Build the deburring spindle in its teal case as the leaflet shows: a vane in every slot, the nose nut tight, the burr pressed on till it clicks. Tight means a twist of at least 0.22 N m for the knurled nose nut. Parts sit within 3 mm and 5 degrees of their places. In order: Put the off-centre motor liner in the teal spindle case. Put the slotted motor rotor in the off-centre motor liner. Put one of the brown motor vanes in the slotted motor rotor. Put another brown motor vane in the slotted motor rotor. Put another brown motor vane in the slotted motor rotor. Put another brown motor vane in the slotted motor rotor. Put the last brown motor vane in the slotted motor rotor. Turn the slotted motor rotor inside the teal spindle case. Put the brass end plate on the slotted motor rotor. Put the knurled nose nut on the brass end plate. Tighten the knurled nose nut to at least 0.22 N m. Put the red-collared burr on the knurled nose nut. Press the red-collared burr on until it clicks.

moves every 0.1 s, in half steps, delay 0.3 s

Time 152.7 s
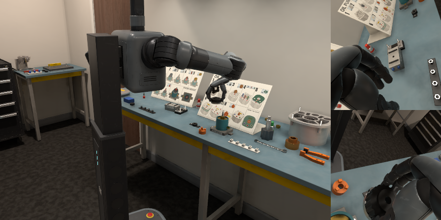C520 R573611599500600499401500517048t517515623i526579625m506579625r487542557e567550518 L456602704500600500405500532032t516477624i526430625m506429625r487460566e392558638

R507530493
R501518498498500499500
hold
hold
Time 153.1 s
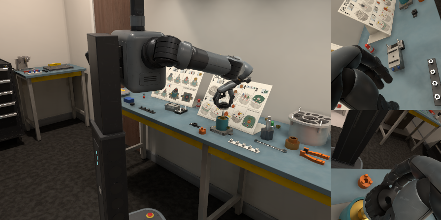C520 R581617592500600499400500498048t517515623i526579625m506579625r487542557e565551522 L456602704500600500405500532032t516477624i526430625m506429625r487460566e392558638

hold
R501502498
R498506499
R498510499
R498510499
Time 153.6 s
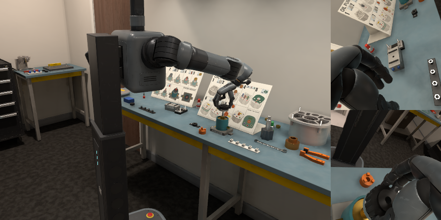C520 R581618592500600498400500498048t517515623i526579625m506579625r487542557e565552522 L456602704500600500405500532032t516477624i526430625m506429625r487460566e392558638

R500510500
R500510500e500496507
R500510500
R501510498
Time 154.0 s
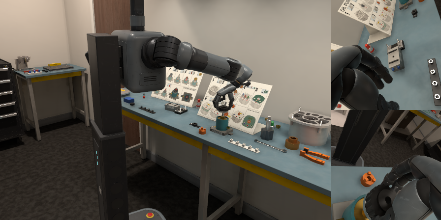C520 R581621592500600498400500498048t517515623i526579625m506579625r487542557e564553523 L456602704500600500405500532032t516477624i526430625m506429625r487460566e392558638

R501510498
R500508500
R497506500
R497506500
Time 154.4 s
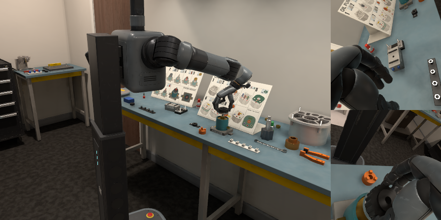C520 R581623592500600498400500498048t517515623i526579625m506579625r487542557e564553524 L456602704500600500405500532032t516477624i526430625m506429625r487460566e392558638

R500508500
R500510500
R500510500
R500510500
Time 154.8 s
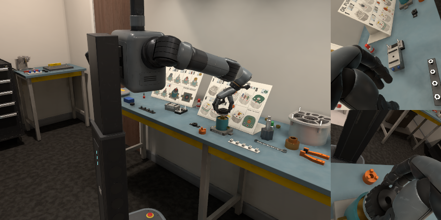C520 R580625592500600498400500498048t517515623i526579625m506579625r487542557e563554524 L456602704500600500405500532032t516477624i526430625m506429625r487460566e392558638

R500512500
R501512498
R501510498t504527494r500501499
R498512499
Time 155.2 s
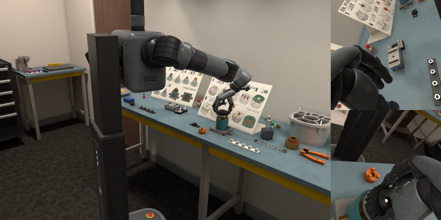C520 R581627592500600498400500498048t517515623i526579625m506579625r487542557e563555525 L456602704500600500405500532032t516477624i526430625m506429625r487460566e392558638

R500500500
hold
R503496500
hold
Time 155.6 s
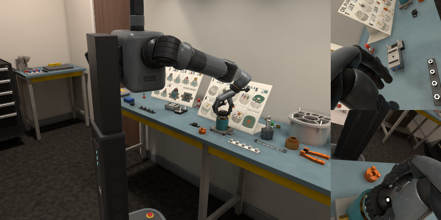C520 R580629592500600498400500498048t518514623i526579625m506578624r486543556e562556526 L456602704500600500405500532032t516477624i526430625m506429625r487460566e392558638

hold
hold
hold
R500496500
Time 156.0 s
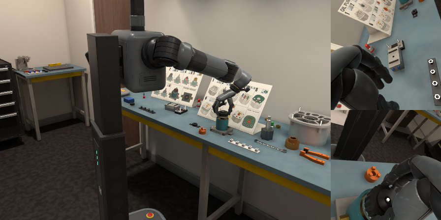C520 R581628592500600498400500498048t518514623i526579625m506578624r486543556e562556525 L456602704500600500405500532032t516477624i526430625m506429625r487460566e392558638

R500494500t501527495m500486497
R500492500
R500496500498500499500
R500502500
R499510502
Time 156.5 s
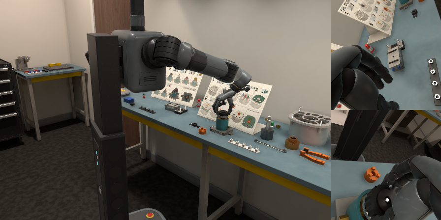C520 R581628592500600498400500498048t518514623i526579625m506578624r486543556e562555525 L456602704500600500405500532032t516477624i526430625m506429625r487460566e392558638

R499512502
R500500500
hold
R500500500
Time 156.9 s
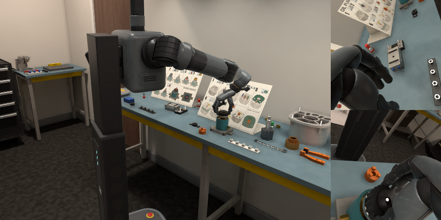C520 R581628592501600497400501498048t517514624i526578625m506578625r486543556e562555526 L456602704500600500405500532032t516477624i526430625m506429625r487460566e392558638

hold
hold
hold
hold
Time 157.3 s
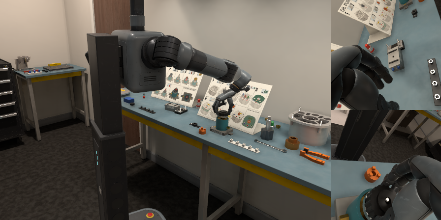C520 R581628592501600497400501498048t517514624i526578625m506578625r486543556e562556526 L456602704500600500405500532032t516477624i526430625m506429625r487460566e392558638

R500498500
R498494499
hold
R498494496502500501500
R498498496
R500506497
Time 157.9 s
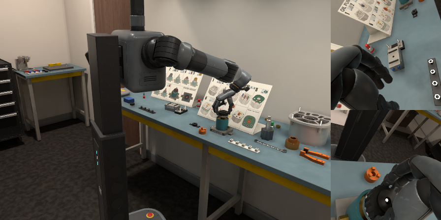C520 R580627592501600497400501498048t517514624i526578625m506578625r486543556e562555526 L456602704500600500405500532032t516477624i526430625m506429625r487460566e392558638

R501510498
R500510500
R500512500
R500500500
